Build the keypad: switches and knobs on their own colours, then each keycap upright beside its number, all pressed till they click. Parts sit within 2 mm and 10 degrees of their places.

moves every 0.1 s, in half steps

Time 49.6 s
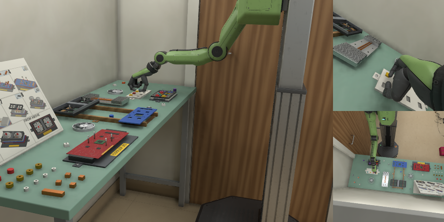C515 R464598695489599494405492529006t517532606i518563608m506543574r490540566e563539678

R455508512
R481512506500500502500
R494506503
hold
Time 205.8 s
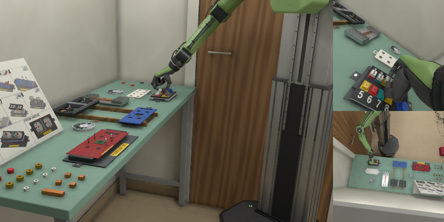C515 R496597700495600496406497533005t517532606i518561609m506545562r490544555e570495706

R500508498
R500504500
R500504500
R500504500
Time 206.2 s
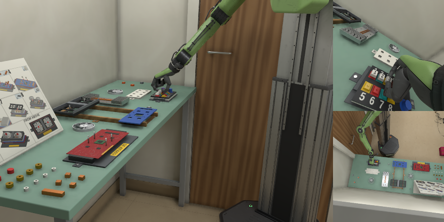C515 R496599700494600496407496536005t517532606i518561609m506545562r490544555e570497705

hold
hold
hold
Rt501503498i501496498
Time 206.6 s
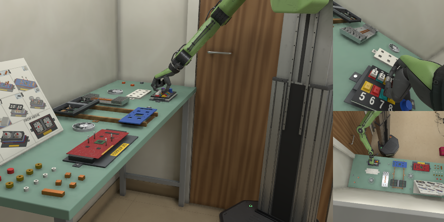C515 R496599700494600496407496536005t517532606i518561609m506545562r490544555e570498705

Rt500500501i500499500
Rt500498500i500502500
Rt500497500i500503500
Rt500496500i500504500
